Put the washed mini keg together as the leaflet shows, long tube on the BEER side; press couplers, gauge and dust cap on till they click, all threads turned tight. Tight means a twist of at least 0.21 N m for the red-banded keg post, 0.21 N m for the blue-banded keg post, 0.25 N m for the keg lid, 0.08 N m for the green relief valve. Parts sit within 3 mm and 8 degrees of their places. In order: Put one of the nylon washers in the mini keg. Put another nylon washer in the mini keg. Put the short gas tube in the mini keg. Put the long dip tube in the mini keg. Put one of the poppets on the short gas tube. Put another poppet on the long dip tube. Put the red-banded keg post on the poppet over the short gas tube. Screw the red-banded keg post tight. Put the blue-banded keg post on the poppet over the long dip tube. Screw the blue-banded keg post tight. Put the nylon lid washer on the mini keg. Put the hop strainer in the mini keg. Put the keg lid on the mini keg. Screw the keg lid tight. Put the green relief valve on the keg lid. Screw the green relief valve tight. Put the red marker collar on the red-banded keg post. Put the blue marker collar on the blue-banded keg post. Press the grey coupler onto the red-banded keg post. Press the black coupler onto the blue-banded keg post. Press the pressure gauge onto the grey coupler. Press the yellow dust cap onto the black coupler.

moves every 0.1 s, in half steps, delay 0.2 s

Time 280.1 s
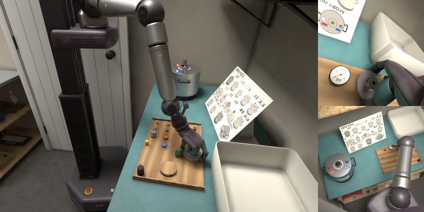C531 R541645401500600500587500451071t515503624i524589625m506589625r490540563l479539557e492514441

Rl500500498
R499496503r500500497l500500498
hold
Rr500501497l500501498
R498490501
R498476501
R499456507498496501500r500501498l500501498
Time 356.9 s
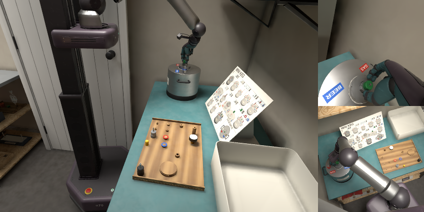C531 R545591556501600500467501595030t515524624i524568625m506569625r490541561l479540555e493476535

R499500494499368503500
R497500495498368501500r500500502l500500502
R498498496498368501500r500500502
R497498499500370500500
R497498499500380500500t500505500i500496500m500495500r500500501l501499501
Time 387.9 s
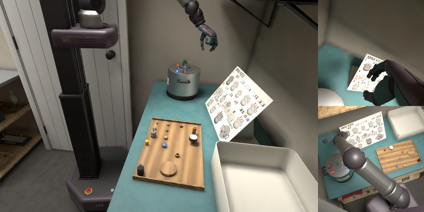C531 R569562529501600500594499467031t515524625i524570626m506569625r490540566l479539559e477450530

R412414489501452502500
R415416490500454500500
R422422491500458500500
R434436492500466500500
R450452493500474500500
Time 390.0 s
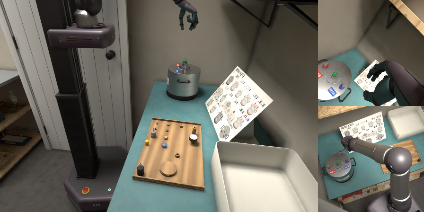C531 R536536527500600500599500517031t515524625i524570626m506569625r490540566l479539559e445426497

B439513500
B435514500
B431514500
B430515500
B430514500
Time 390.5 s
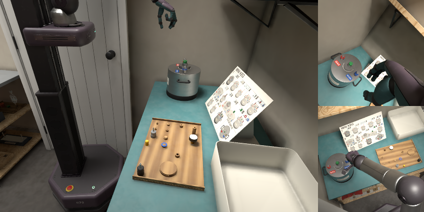C531 R506536531500600500599500517031t515524625i524570626m506569625r490540566l479539559e416426501

B433514500
B436513500
B442512500
B448511500
B456509500
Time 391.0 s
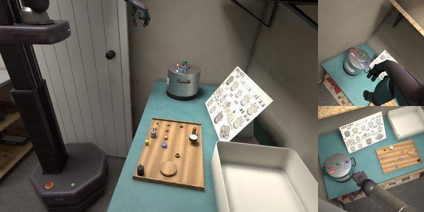C531 R470536535500600500599500517031t515524625i524570626m506569625r490540566l479539559e381427505

B465508500
B475505500
B486503499
hold
hold
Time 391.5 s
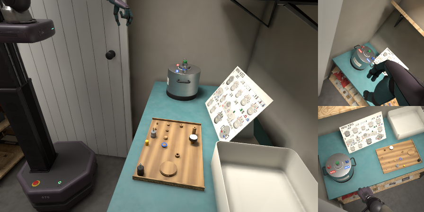C531 R448536538500600500599500517031t515524625i524570626m506569625r490540566l479539559e359427508

hold
hold
hold
R501514488503498492500
R509534478504498485500
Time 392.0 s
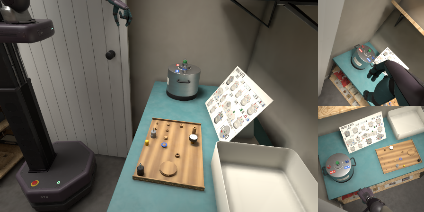C531 R448536538500600500599500517031t515524625i524570626m506569625r490540566l479539559e358427508

R517558467506496475500
R523572460508494467500e549528574
R525584452509492460500e578546578
R531594440510492453500e608566565
R534600432509492451500e635592548
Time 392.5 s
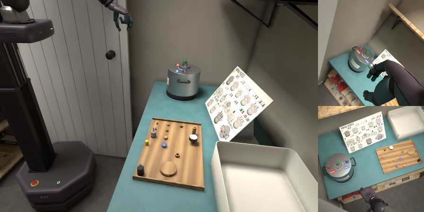C531 R451543534510599503598489518031t515524625i524570626m506569625r490540566l479539559e362429515

R535604431510492448500
R535602434510492448500
R532600438511492450500
R525586447510492457500
R517570458508494467500
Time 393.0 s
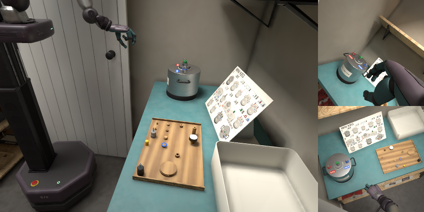C531 R459563523540591511588458522031t515524625i524570626m506569625r490540566l479539559e387446524

R511546472506496477500
hold
hold
hold
hold
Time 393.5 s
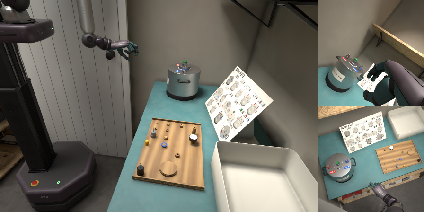C531 R464576516559579518576439523031t515524625i524570626m506569625r490540566l479539559e404468519

hold
hold
hold
R500498500
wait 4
R499502498
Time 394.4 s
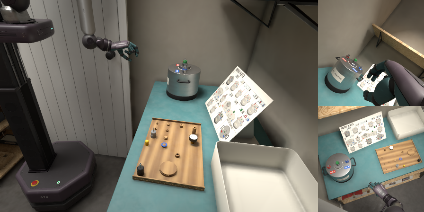C531 R465576516559579518575438523031t515524625i524570626m506569625r490540566l479539559e405469519

R499506498e499508503
R499514498e499516503
R497522499e499524503
R497530499e498532501
R497540499e500540500
R497548499e500550500
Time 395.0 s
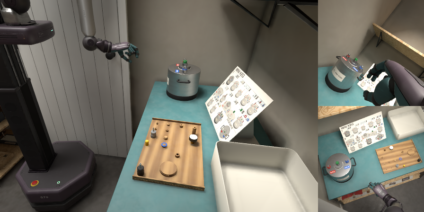C531 R465579516559579518575438523031t515524625i524570626m506569625r490540566l479539559e405471519

R497556499e503556501
R497564499e504564500
R499568498e506568499
R499562498e504564500
R499556498e502558499
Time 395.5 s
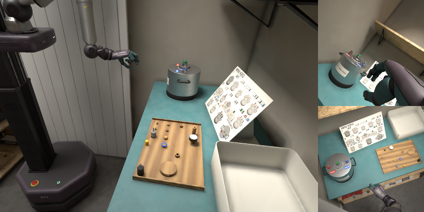C531 R465589516559579518575438523031t515524625i524570626m506569625r490540566l479539559e405480519

R496554497e500554500
R497558499e500558500
R497558499e500560500
R499558498e501560502
R499554498e500556500
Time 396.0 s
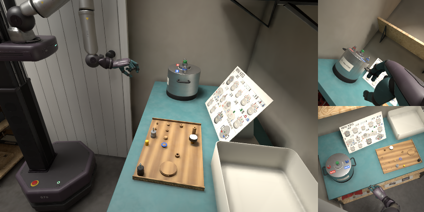C531 R465601516559579518575438523031t515524625i524570626m506569625r490540566l479539559e406493519

R497552499e500554500
R497552499e500552500
R497552499e500552500
R499552498e500554500
R499556498e500558500
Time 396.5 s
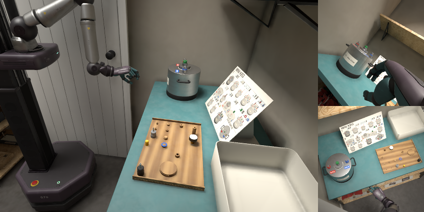C531 R465612516559579518575438523031t515524625i524570626m506569625r490540566l479539559e406504519

R499556498e498558501
R497558499e500560500
R497556499e500558500
R497554499e500556500
R497554499e500556500
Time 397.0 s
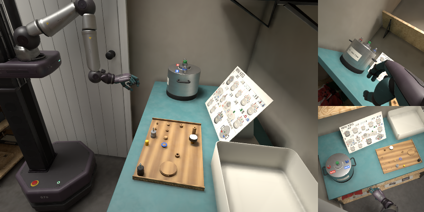C531 R465624516559579518575438523031t515524625i524570626m506569625r490540566l479539559e406515519

R499556498e500558500
R499556498e500558500
R499558498e501560502
R497556499e500558500
R497558499e500558500
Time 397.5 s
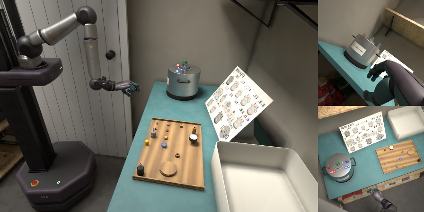C531 R465635516559579518575438523031t515524625i524570626m506569625r490540566l479539559e406527519

R497558499e500558500
R499558498e500560500
R499558498e500558500
R499556498e500558500
R497558499e500558500
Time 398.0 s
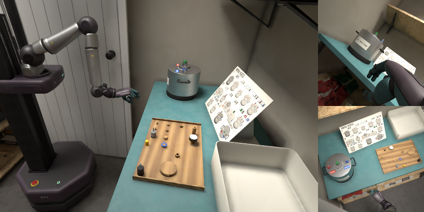C531 R465647516559579518575438523031t515524625i524570626m506569625r490540566l479539559e406538519

R497558499e500560500
R497558499e500560500
R499558498e501560502
R499554498e500556500
R500556500e501556502
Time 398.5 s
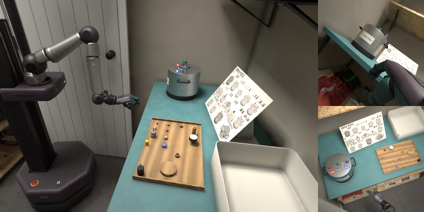C531 R464659516559579518575438523031t515524625i524570626m506569625r490540566l479539559e406550519

R498554501e500556500
R498554501e498554501
R497548499e496550500
R499542498e494544501
R499534498e494536501
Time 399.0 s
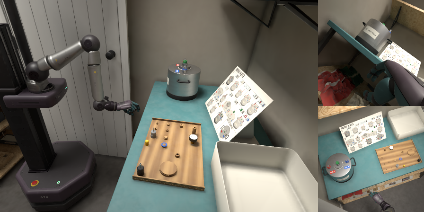C531 R465670516559579518575438523031t515524625i524570626m506569625r490540566l479539559e406561519

R499524498
R497516499
hold
hold
hold
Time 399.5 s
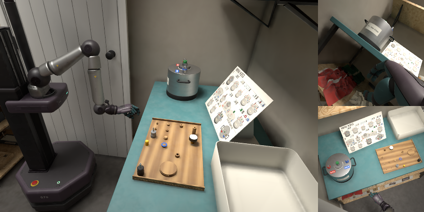C531 R464676516559579518575438523031t515524625i524570626m506569625r490540566l479539559e405568519

hold
R500500500
R500506500e498508501
R500520500e498522501
R499538498e498540501
R499556498e503556501
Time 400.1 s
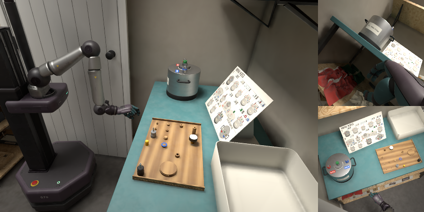C531 R465676516559579518575438523031t515524625i524570626m506569625r490540566l479539559e405569519

R497566499e506568499
R497566499e506568499
R497562499e504564500
R499556498e502558499
R499554498e500554500
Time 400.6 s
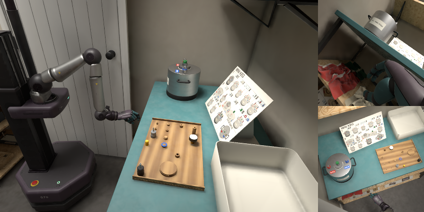C531 R464688516559579518575438523031t515524625i524570626m506569625r490540566l479539559e406579519

R500550500e498552501
R500540500e494542501
R498524501e494526501
Re496512500
hold
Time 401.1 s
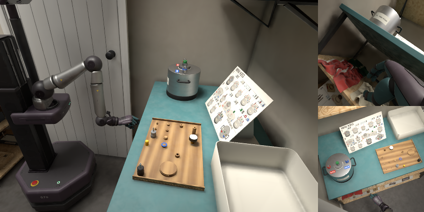C531 R465698516559579518575438523031t515524625i524570626m506569625r490540566l479539559e405590519

R499502498
R499502498
hold
hold
hold
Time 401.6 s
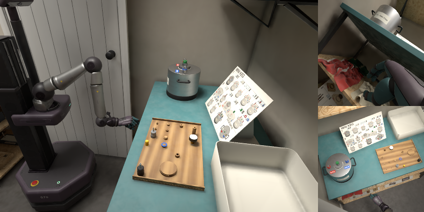C531 R464699516559579518575438523031t515524625i524570626m506569625r490540566l479539559e405591519

R499500498
R499504498500504500500e501500493
R499508498497506499500e503502483
R499512498497510499500e504502476
R498514496497512499500e506502466
R498518496496514502500e506502457
R498518496495518503500e504502449
R497520499495520503500e504504440
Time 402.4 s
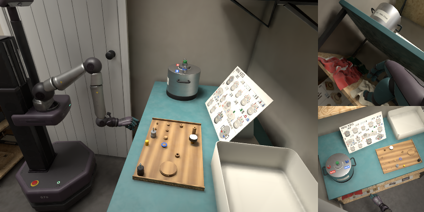C531 R465701515560579514576438520031t515524625i524570626m506569625r490540566l479539559e405592516

R498518501494522505500e502504432
R497516504495522507500e501506424
R497512508494522510500e498504419
R496508511495522512500e494504414
R498500514495522513500e489506405
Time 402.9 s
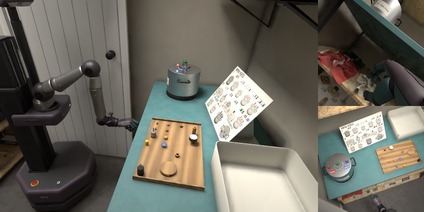C531 R464705515559580503580441512031t515524625i524570626m506569625r490540566l479539559e406592504

R497490517497520517500e483506406
R499480521498518519500e478506400
R501466524501514520500e471504400
R502452528503510521500e465508397
R506436530505504520500e458506396
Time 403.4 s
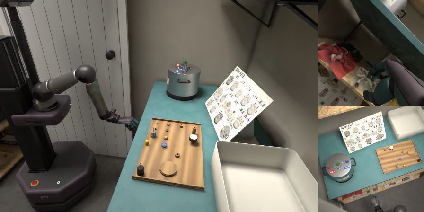C531 R464705517551586492586449501031t515524625i524570626m506569625r490540566l479539559e404593486

R509422531507500519500e453508394
R510406529508494516500e447508401
R511390526509490513500e443506406
R509376522511486508500e438506410
R509366518511484504500e436508415
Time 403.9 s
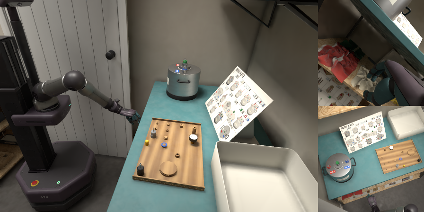C531 R464693523538592493592462497031t515524625i524570626m506569625r490540566l479539559e396594466

R506358513511482499500e434510421
R503352505509480496500e431508427
R498348501509478491500e432508433
R494348496507478488500e433506440
R489352492505478484500e434504448
